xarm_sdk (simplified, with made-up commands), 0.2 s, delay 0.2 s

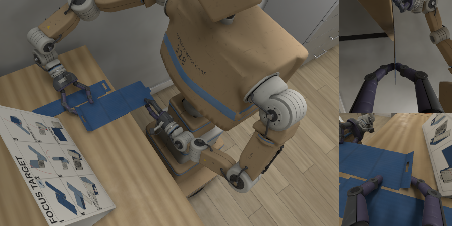R 430 -222 836, -15 80 -58, 98 21 4, 59, tips 0 -38 146, 0 38 147. L 191 -118 816, 14 -99 0, -4 0 100, 0, tips 0 5 145, 0 -6 145. Base. Camera 519 359 1764, -35 -35 -87, -82 56 11
right.set_servo_cartesian([429.6, -222.4, 836.0, 176.2, -54.2, 105.5])
right.set_gripper_position(396)
right.move_thumb(0.0, -37.6, 146.3)
right.move_index(0.0, 37.8, 146.5)
left.set_servo_cartesian([191.4, -118.5, 816.4, 89.8, -2.4, 8.1])
left.set_gripper_position(0)
left.move_thumb(0.0, 5.3, 144.7)
left.move_index(0.0, -6.0, 145.3)
base.move(0.0, 0.0, 0.0)

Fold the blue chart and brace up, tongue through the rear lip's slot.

right.set_servo_cartesian([430.3, -223.4, 833.9, 175.4, -53.9, 106.1])
right.set_gripper_position(391)
right.move_thumb(0.0, -37.7, 146.0)
right.move_index(0.0, 36.3, 146.0)
left.set_servo_cartesian([193.5, -118.6, 841.3, 91.4, 9.2, 8.2])
left.set_gripper_position(1)
left.move_thumb(0.0, -10.7, 136.2)
left.move_index(0.0, 18.0, 131.3)
base.move(0.0, -0.1, 0.0)
